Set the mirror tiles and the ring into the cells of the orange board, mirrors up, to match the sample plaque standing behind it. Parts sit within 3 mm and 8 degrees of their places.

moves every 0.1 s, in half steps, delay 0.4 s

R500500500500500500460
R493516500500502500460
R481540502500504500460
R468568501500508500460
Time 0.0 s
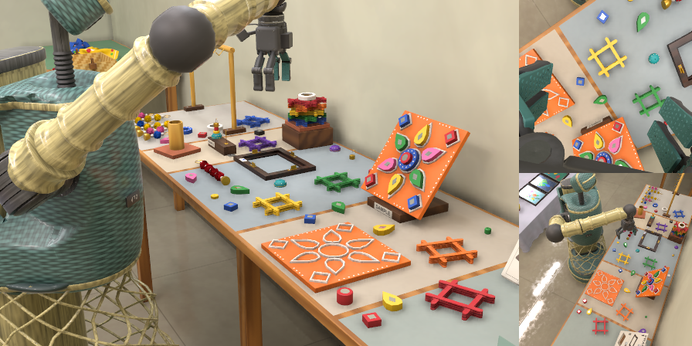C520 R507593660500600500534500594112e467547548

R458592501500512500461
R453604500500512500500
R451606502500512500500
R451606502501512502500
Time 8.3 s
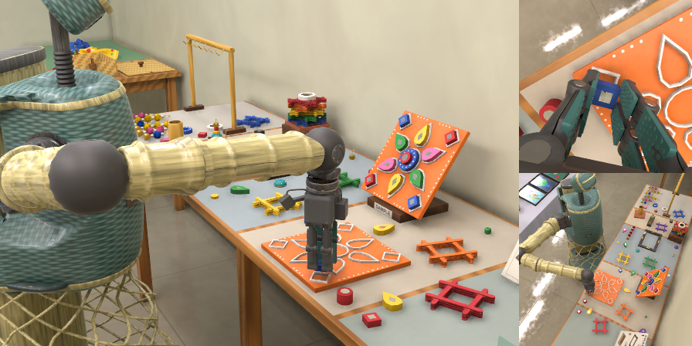C520 R528661558500600500532500595026e437587483

hold
hold
hold
R500500500500500500514
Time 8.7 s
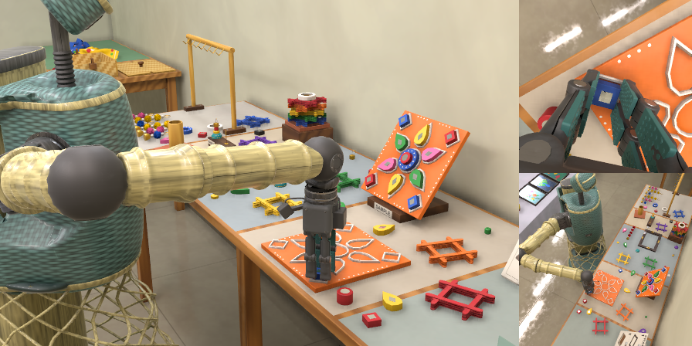C520 R528665557500600500532500595026e437589482

hold
hold
hold
R500488503
R500470503
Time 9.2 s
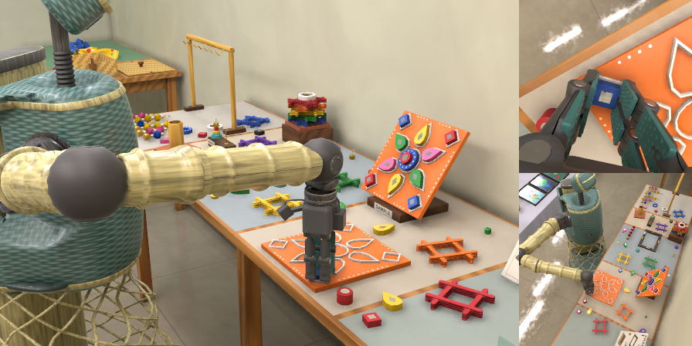C520 R528665557500600500532500595028e437589482

R509458488500512500500e493488500
R524458462500532500500e492490499
R539468438500548500500e492492499
R551482422500558500500
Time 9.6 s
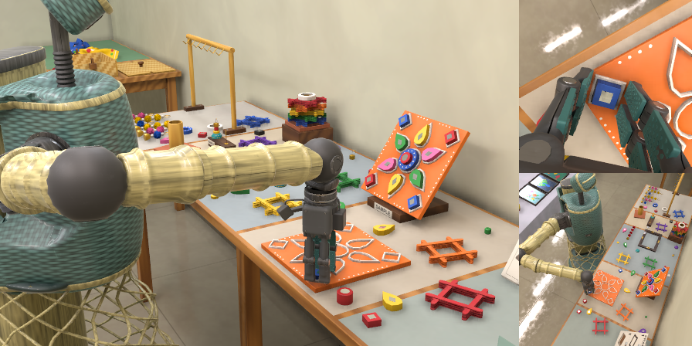C520 R528665557500600500532500595040e437589482

R558494414500564500500
R560500410498566501500
R555508414497562500500
R548518424499556498500
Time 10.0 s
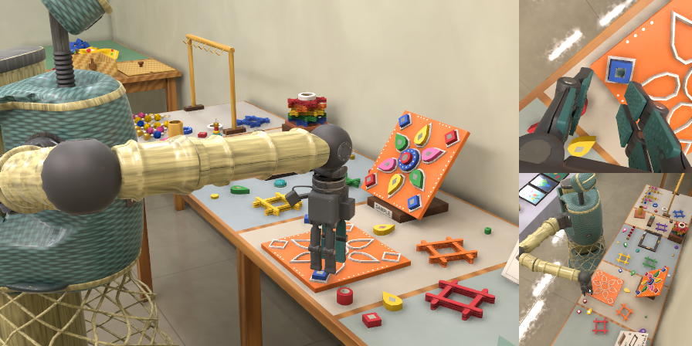C520 R533656550500600500551500586040e435586482

R537526442499546498500
R524530465499534498500
R512524486499520498500
R505510496
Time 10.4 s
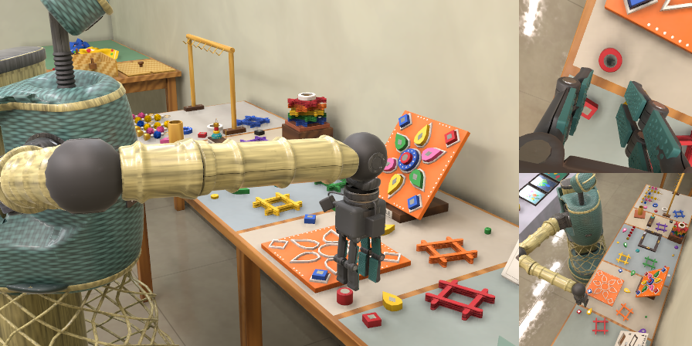C520 R545656530499600500585500552040e436587483

hold
hold
R490502493
R481506484
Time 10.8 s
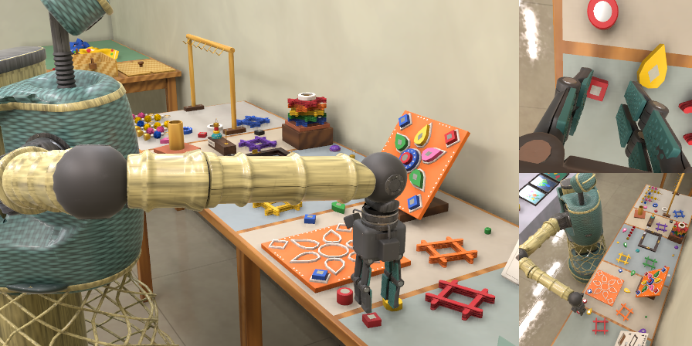C520 R551662521500600501596500527040e438589484

R484516489500502500500
R495524496
R501526502
R500520503
